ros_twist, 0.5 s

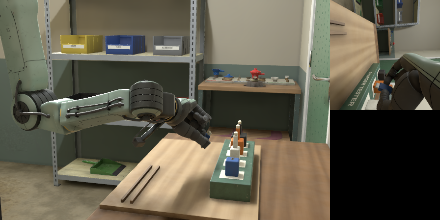R 593 48 915, 72 27 -63, -19 96 20, 4, tips 22 39 128, 25 70 131, 8 54 76, -14 51 67. Base. Camera 641 -974 1201, -16 97 -20, 99 16 1

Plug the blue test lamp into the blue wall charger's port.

twist: {linear: {x: 0.122, y: -0.147, z: 0.038}, angular: {x: -0.16, y: -0.75, z: -0.48}}
gripper: {position: 0.000}
thumb: {thumb_x: 0.000, thumb_y: 0.000, thumb_z: 0.000}
index: {index_x: 0.000, index_y: 0.000, index_z: 0.000}
middle: {middle_x: 0.000, middle_y: 0.000, middle_z: 0.000}
ring: {ring_x: 0.000, ring_y: 0.000, ring_z: 0.000}
cmd_vel: {linear: {x: 0.000, y: 0.000}, angular: {z: 0.000}}
